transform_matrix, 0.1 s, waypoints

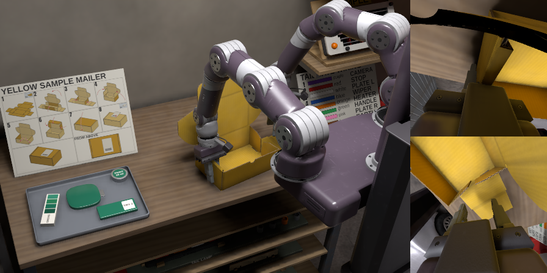R 439 -84 968, -1 0 -100, 92 -40 -1, 57. L 422 179 873, -27 1 -96, -1 -100 0, 13. Base. Camera -667 990 2050, 65 -46 -60, -56 -83 3
right matrix: 0.403 0.915 -0.005 0.439 0.915 -0.403 0.002 -0.084 0.000 -0.006 -1.000 0.968; gripper: 0.057
left matrix: 0.961 -0.015 -0.275 0.422 -0.013 -1.000 0.006 0.179 -0.275 -0.003 -0.962 0.873; gripper: 0.013
base: 0.000 0.000 0.000

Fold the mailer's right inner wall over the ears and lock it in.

right matrix: 0.716 0.698 -0.008 0.438 0.698 -0.716 -0.006 -0.121 -0.009 -0.001 -1.000 0.959; gripper: 0.054
left matrix: 0.951 -0.019 -0.310 0.418 -0.018 -1.000 0.008 0.180 -0.310 -0.002 -0.951 0.868; gripper: 0.011
base: 0.000 0.000 0.001
